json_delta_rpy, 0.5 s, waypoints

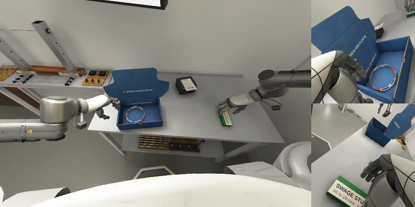R 428 -479 838, 0 0 -100, 17 99 0, 69, tips 12 8 134, 25 94 135, 6 93 135, -11 95 131. L 454 181 917, 10 -14 -99, -73 66 -17, 48, tips 13 -18 134, 25 -83 135, 7 -83 135, -11 -84 132. Base. Head -6 53. Camera 128 -9 1398, 60 -7 -80, -11 -99 0

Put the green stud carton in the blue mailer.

{"right": {"position": {"x": -2.4, "y": 1.1, "z": -37.7}, "rotation": {"roll": 0.4, "pitch": -0.3, "yaw": 0.9}, "thumb": {"thumb_x": 0.1, "thumb_y": 0.2, "thumb_z": 0.0}, "index": {"index_x": 0.0, "index_y": 0.2, "index_z": 0.0}, "middle": {"middle_x": 0.0, "middle_y": 0.4, "middle_z": 0.0}, "ring": {"ring_x": 0.0, "ring_y": -0.1, "ring_z": 0.0}}, "left": {"position": {"x": 0.3, "y": -0.1, "z": -0.2}, "grip": 0.46, "thumb": {"thumb_x": 0.5, "thumb_y": 0.0, "thumb_z": 0.1}, "index": {"index_x": -0.1, "index_y": 0.7, "index_z": 0.0}, "middle": {"middle_x": -0.1, "middle_y": 0.3, "middle_z": 0.0}, "ring": {"ring_x": 0.1, "ring_y": 0.5, "ring_z": 0.0}}, "base": {"forward": -0.2, "left": 0.2, "turn_left": 0.0}}
